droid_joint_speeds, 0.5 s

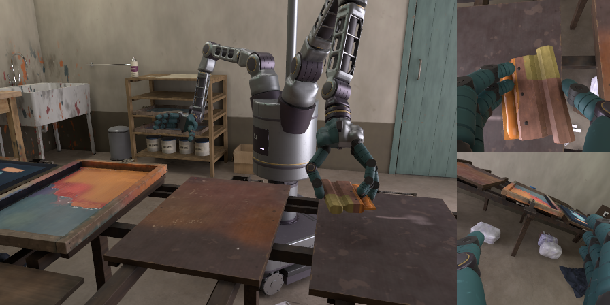R joints 82 56 13 105 57 73 -105, 477 -450 75, 74 67 -7, 64 -66 39, 202, tips 0 -119 232, 37 116 235, 0 116 235, -37 116 235. L joints 68 21 9 123 22 -20 45, 398 812 119, 33 50 -80, 72 -68 -12, 97, tips 0 71 232, 37 -49 234, 0 -54 234, -37 -81 234. Torso joints 12. Camera 1210 1551 548, -46 -84 -28, -87 49 -1

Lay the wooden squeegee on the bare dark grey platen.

[0.00, 0.00, 0.00, 0.00, 0.00, 0.00, 0.00, 0.00, 0.000, 0.000, 0.000, 0.000, 0.000, 0.000, 0.000, 0.000, 0.000, 0.000, 0.000, 0.000, 0.49, 0.23, 0.24, -0.16, -0.38, -0.03, 0.14, 0.60, 0.000, 0.000, 0.000, 0.000, 0.000, 0.000, 0.000, 0.000, 0.000, 0.000, 0.000, 0.000, 0.002]
